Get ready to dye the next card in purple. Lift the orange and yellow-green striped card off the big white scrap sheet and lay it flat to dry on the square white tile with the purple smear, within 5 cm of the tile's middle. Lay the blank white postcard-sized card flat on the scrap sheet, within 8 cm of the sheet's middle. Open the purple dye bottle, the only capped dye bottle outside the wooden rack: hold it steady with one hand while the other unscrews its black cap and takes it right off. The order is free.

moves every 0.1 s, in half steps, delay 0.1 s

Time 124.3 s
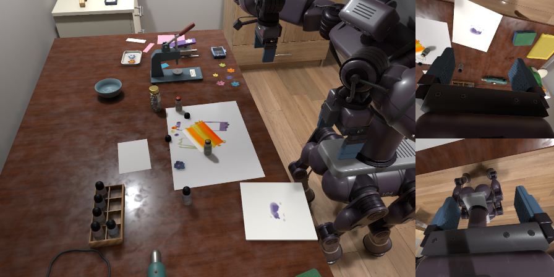C543 R547640505500600500484500599094e538616587 L569625377500600500517500401094e639597329

hold
R491502491496500502500
R479506477490502507495
R460512458479502516500
R441516440469504523489
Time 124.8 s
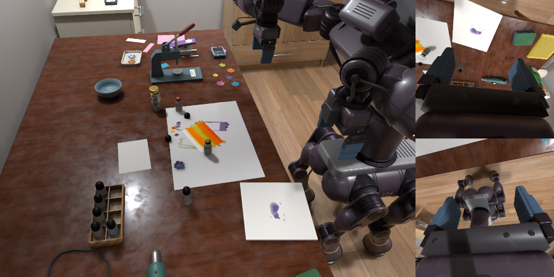C543 R543641501494600494485505599094e537617586 L569625377500600500517500401094e639597329

R423520423462502531500
R409522408456500541494
R401522403454494549500
R403518406452490555495
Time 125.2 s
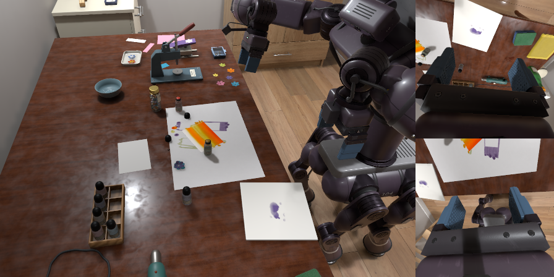C543 R528645486474592471482525595077e535624583 L569625377500600500517500401094e639597329

R415516412454484558500e500564487
R428516416458480561494e502568487
R446518420463474563500e507576487
R463524427467470565494e513586486
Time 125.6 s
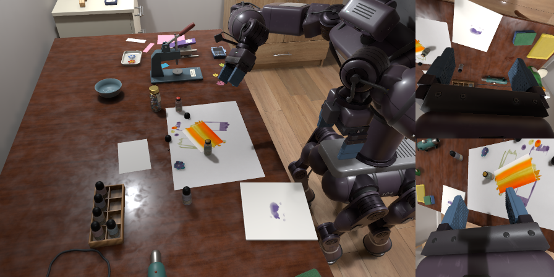C543 R511649467446559440454539580066e535640579 L569625377500600500517500401094e639597329

R487530432472466567500e521590489
R509538436477464568496e527596488
R526546443483462566500e533592489
R541554453488464558500
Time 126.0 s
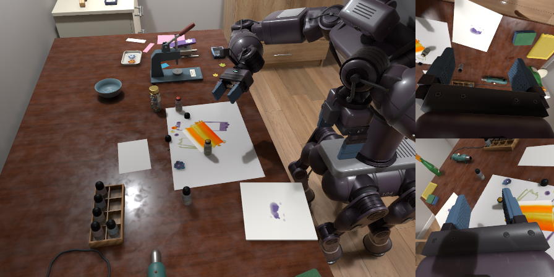C543 R510655456444527422425525562056e538653577 L569625377500600500517500401094e639597329

R542550464493470547500
R539540475496476536500
R524524485498484522500
R511512494500494509497
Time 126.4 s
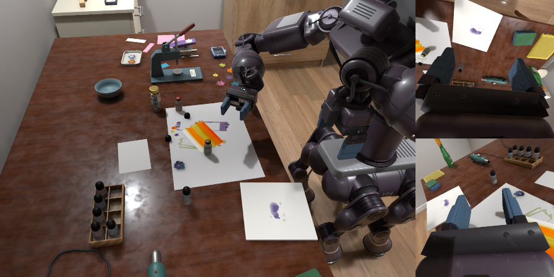C543 R518664449456508411410501544056e544668575 L569625377500600500517500401094e639597329

R504502498499498503497
R502500499500500500497
hold
hold
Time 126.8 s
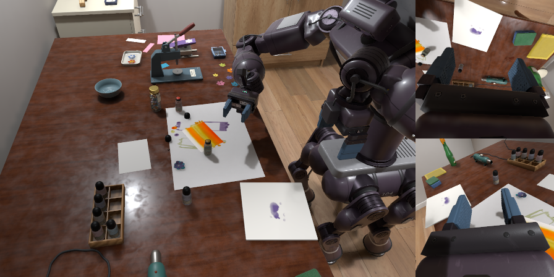C543 R519665449457507410410500543053e545670575 L569625377500600500517500401094e639597329

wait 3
L500500496
L499500494
L499500489501502502500
L498500488
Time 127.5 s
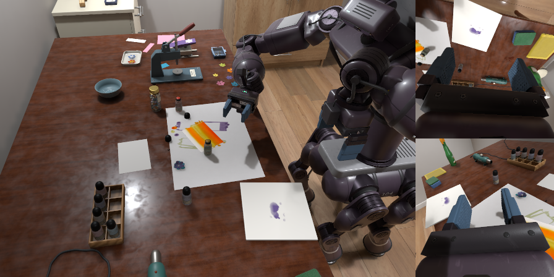C543 R519665448457507410410500543053e545670575 L569625376500600500516500401094e640597329

L498500483501504502500
L497500481
L495502478501504502500e507510496
L496502475501504502500e509516495
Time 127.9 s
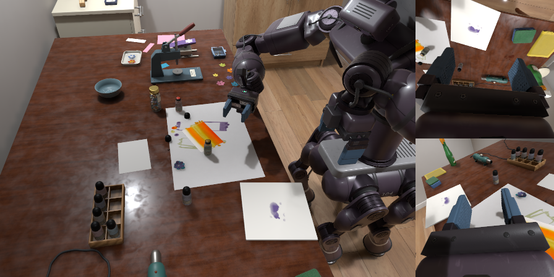C543 R519665449457507410410500543053e545670575 L569625373499600501514501401094e641598328

L496502471504506503500
L497504468503506501500
L497506465504506503500e515518494
L497508463504506503500e513520495
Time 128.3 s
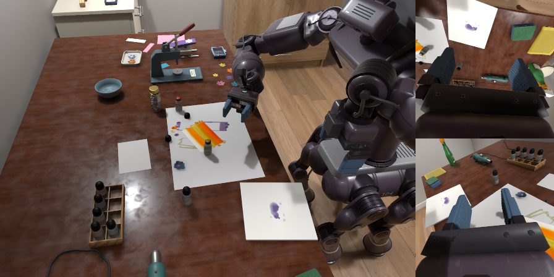C543 R519665448457507410410500543053e544670575 L568626367498600503511503401094e643601328

R500502500 L496510462504508503500e511524494
L495514460504510503500e513524495
L495514460504510503500e512530493
L495518457506510503500e512534493
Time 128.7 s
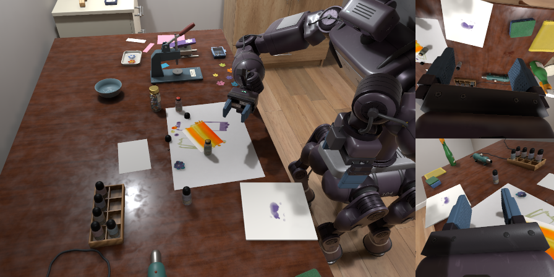C543 R519665449457507410410500543053e545670575 L567628358496600506504506400094e647607326

L495520457506512503500e511534494
L495526457506514503500e511536494
L494530458508516503500e503542494
L490534460508516503500e499542494
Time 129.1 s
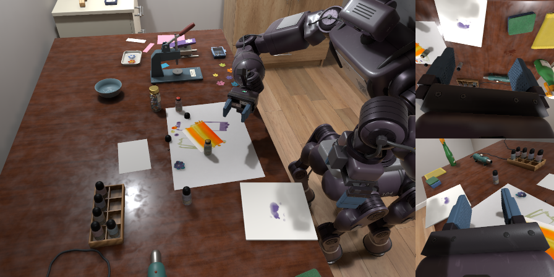C543 R519665449457507410410500543053e545670575 L566633350495599511494511401094e649614325

L488538461508516503500e497542495
Re497504499 L487540466509518504500e495546496
L484546470511520503500e492556497
L480548475509524504500e486554499
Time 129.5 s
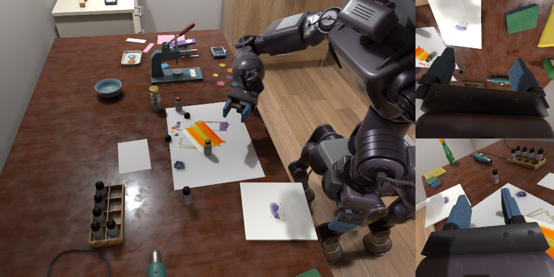C543 R519665449457507410410500543053e544670575 L564640343495598518484517403094e648621325

L480552479509524504500e482550500
L474556484511526503500e476552501
L469560489511528503500e470554502
L466560495511530503500e466554504
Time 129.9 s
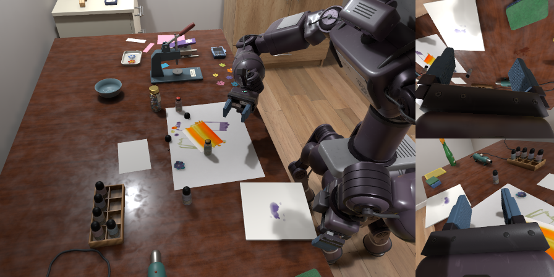C543 R519665449457507410410500543053e545670575 L560651339496597526466523409094e644631324

L463560503512530505500e461552507
L461558512510532506500e457548509
L456558514508532507500e451546510
L446556517506532508500e446544513
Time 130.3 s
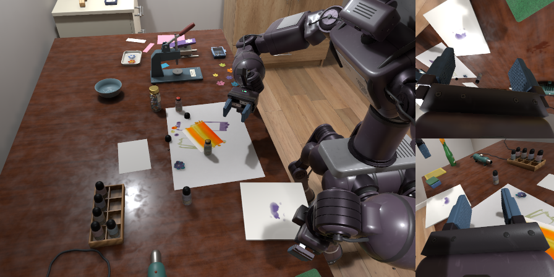C543 R519665449457507410410500543053e545670575 L553663340500594533447528420094e637642326

L439552521506530511500e440542516
L436546525504530512500e440538518
L434544530501530511500
L430542535499532512500
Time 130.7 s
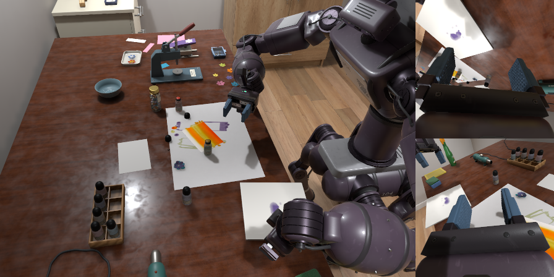C543 R519665449457507410410500543053e545670575 L541674344502593537429527435094e625650329

L431536541499532512500
L433532544497534511500e432518525
L432528547497534511500e431510527
L430524548494534510500e431506527
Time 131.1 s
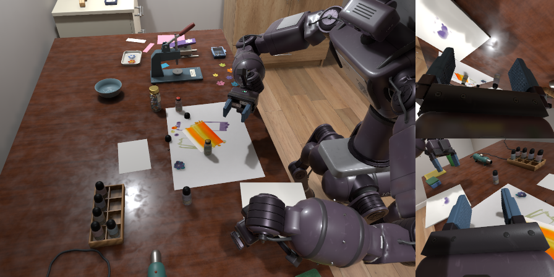C543 R519665449457507410410500543053e545670575 L527681353504594535414521453094e611655334

L432516552494534510500e430502530
L435514552492534511500e433498531
L437508551492532511500e435494532
L441502551491532509500e438490533
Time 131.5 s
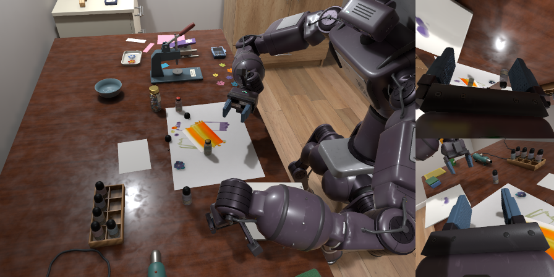C543 R519665449457507410410500543053e545670575 L513685363505595530404513474094e597656340

L444502552490532507500e439488534
L445500550489532508500e443486533
L450494547489530510500e447482532
L453490543489528508500e451480531
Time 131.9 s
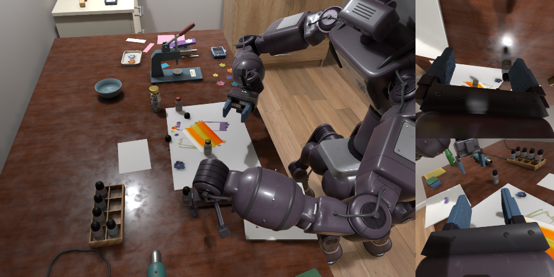C543 R519665449457507410410500543053e545670575 L502685373506597522400507496094e584654347

L456488541489526508500e453478531
L460488539488526507500e457480530
L462486536488524507500e462478527
L468486533489522506500e466478525
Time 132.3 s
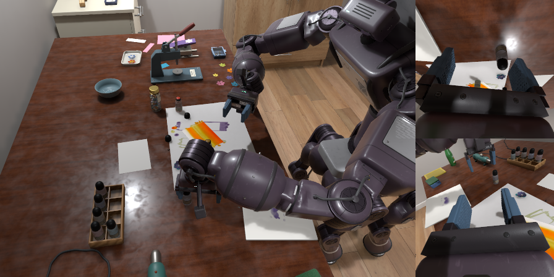C543 R519665449457507410410500543053e545670575 L493683381504599513401502514094e575649353

L469486528489520506500e469480523
L473486526491518505500e474480523
L476486524491516505500e477482521
L480488517491514505500e480484517
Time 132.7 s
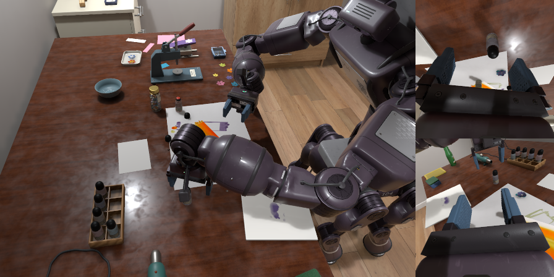C543 R519665449457507410410500543053e545670575 L487680387502600505404500529094e567644359

L483488516493512504500e482486514
L486492512495508503500
L488490511496506502500
L495494507496504502500
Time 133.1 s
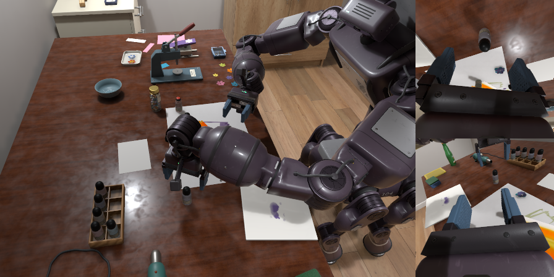C543 R519665449457507410410500543053e545670575 L484678390500600501406500535094e564642361

L496496505498504501500
hold
hold
hold
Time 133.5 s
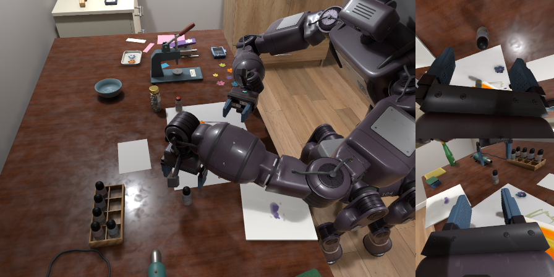C543 R519665449457507410410500543053e545670575 L483678390500600500407500537094e564642362

L502516495500500500471
L503532492500498500460
L503548489499498498460
L503550494500500500460
L503548496
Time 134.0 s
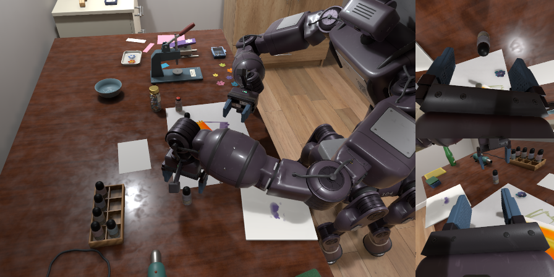C543 R519665449457507410410500543053e545670575 L483683389500600500407500536094e564644362

L501538497
L500522500
L500508500500500500460
L500500500500500500473
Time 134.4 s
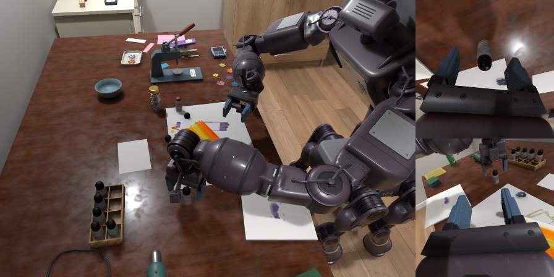C543 R519665449457507410410500543053e545670575 L484691388500600500407500537071e566648362

L500500500500500500461
L500500500
hold
hold
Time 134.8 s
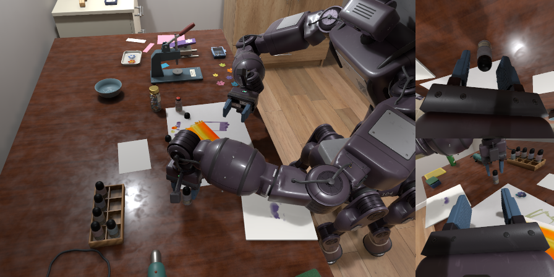C543 R519665449457507410410500543053e545670575 L484691389500600500407500537040e566648362

hold
hold
hold
L500500500500500500492
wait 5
L500480500
L500456500
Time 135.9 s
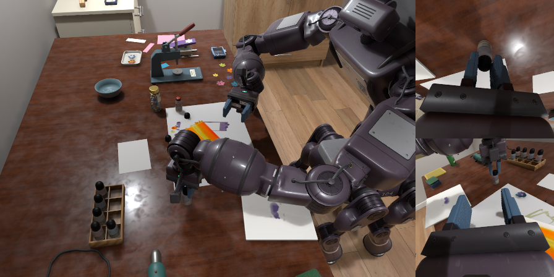C543 R519665449457507410410500543053e545670575 L484691388500600500407500537023e566648362

L500424500
L504410503e494454492
L510400515
L520402530
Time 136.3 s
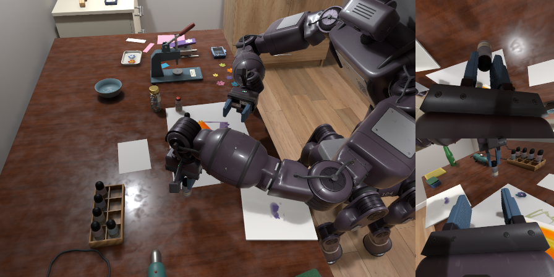C543 R519665449457507410410500543053e545670575 L484676389500600500407500537023e564639360

L534416552e498454492
L544436570e500448491
L554458585499500498500e501452493
L558472594e496456497
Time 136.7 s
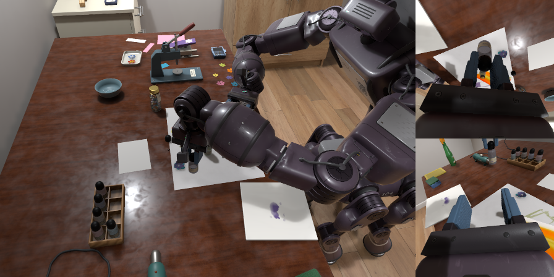C543 R519665449457507410410500543053e545670575 L490661398500600500407500536023e564632359

L559482595e493470504
L558482594e489480513
L559480595500500500500e484474517
L559480595e481472524
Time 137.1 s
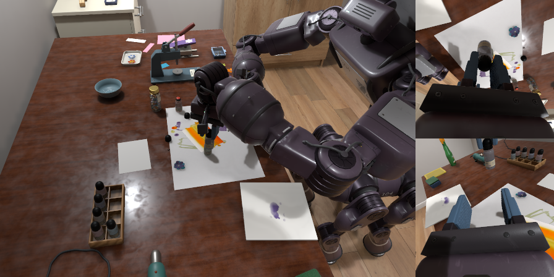C543 R519665449457507410410500543053e545670575 L502655419500600500407500536023e562624360

L554482589
L548484583e477482530
L539486565e482470525
L530490548e487474518
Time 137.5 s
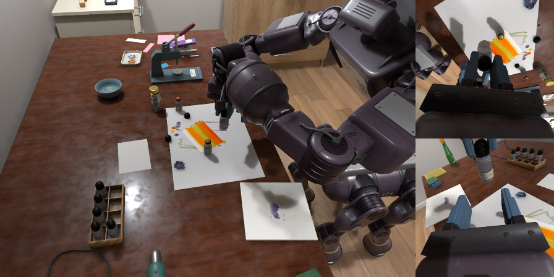C543 R519665448457507410410500543053e545670575 L513651437500600500407500536023e558619366

L516494526e494488510
hold
hold
hold
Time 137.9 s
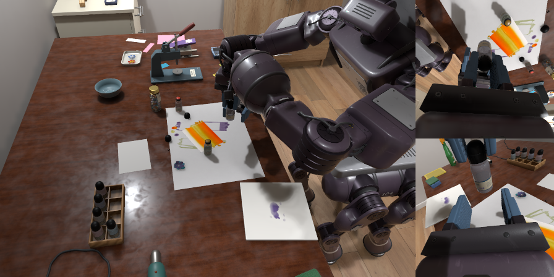C543 R519665449457507410410500543053e545670575 L516650441500600500407500537023e557618367

hold
R490500481500500500497
R480498463
R474498450
R478500458e479496457
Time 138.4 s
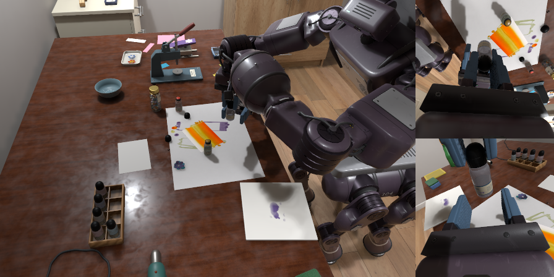C543 R517665444457507410410500543053e542670569 L516650441500600500407500536023e557618367

R486500473500500500494e486496473
Re494496489
hold
R501498502500500500474
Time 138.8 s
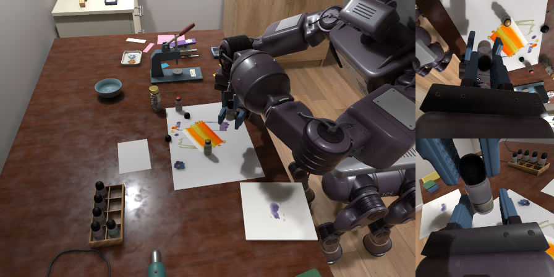C543 R514665439457507410410500543046e541670566 L516651441500600500407500537023e557618367

hold
R500500500
hold
hold
